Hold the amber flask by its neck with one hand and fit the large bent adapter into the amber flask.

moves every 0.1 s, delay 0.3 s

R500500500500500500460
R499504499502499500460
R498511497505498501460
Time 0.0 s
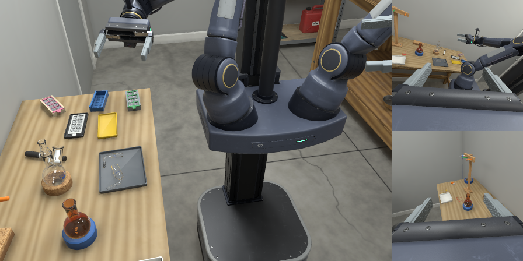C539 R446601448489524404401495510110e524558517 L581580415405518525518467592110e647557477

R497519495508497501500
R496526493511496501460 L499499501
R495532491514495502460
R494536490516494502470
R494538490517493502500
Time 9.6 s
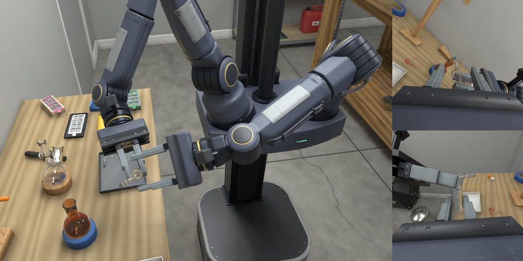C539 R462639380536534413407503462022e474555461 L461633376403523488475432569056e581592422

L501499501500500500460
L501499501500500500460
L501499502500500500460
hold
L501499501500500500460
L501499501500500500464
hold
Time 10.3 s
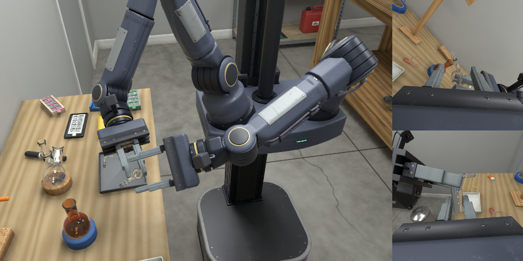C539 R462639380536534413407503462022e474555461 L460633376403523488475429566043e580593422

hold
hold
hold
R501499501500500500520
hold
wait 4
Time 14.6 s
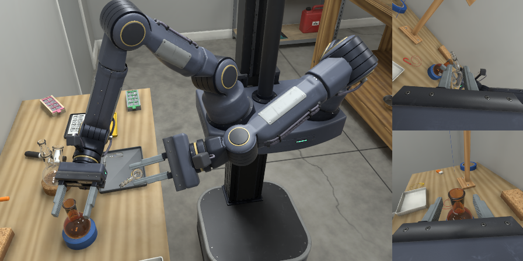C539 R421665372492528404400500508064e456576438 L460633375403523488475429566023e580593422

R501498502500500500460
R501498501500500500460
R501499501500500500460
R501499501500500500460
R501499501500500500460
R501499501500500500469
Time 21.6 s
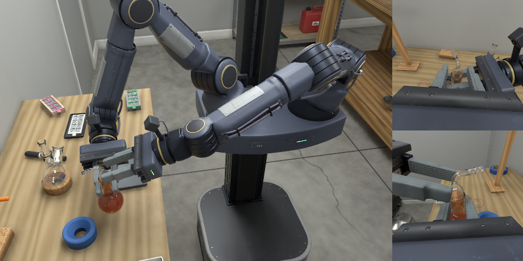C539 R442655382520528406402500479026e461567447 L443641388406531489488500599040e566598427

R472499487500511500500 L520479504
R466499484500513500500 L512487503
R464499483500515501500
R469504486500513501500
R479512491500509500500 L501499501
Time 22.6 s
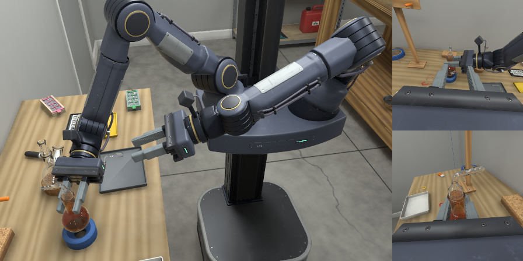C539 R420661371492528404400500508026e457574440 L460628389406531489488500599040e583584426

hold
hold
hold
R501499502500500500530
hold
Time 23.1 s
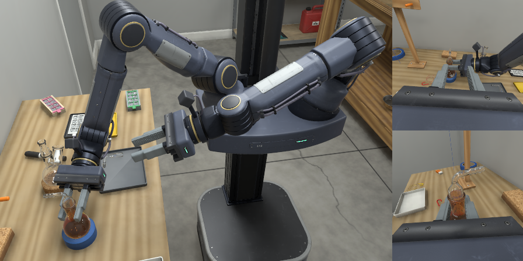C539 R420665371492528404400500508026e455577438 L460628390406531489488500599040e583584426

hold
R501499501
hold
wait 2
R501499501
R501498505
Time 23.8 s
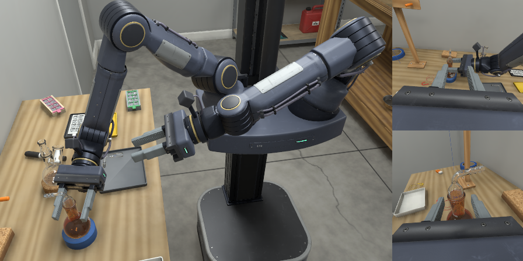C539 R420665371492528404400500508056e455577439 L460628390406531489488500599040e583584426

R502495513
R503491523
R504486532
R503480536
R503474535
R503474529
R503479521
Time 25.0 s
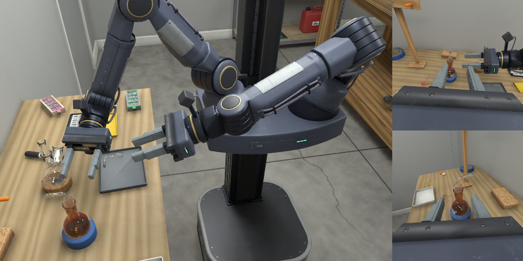C539 R422651393492528404400500508056e462564453 L460628390406531489488500599040e583584426

hold
hold
hold
hold
hold
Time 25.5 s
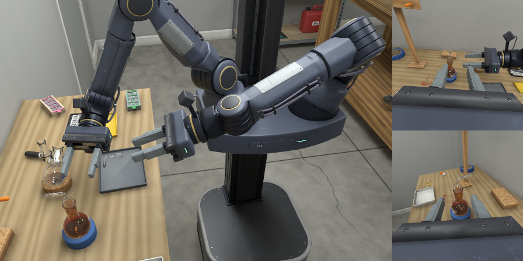C539 R422651393492528404400500508056e461564453 L460628390406531489488500599040e583584426

hold
hold
hold
hold
hold
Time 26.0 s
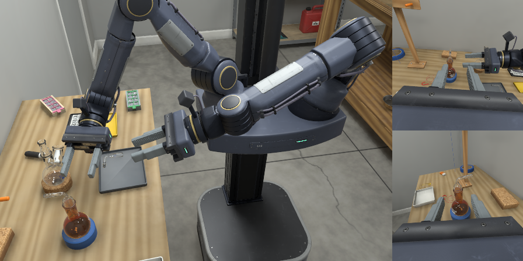C539 R422651393492528404400500508056e461564453 L460628390406531489488500599040e583584426

done
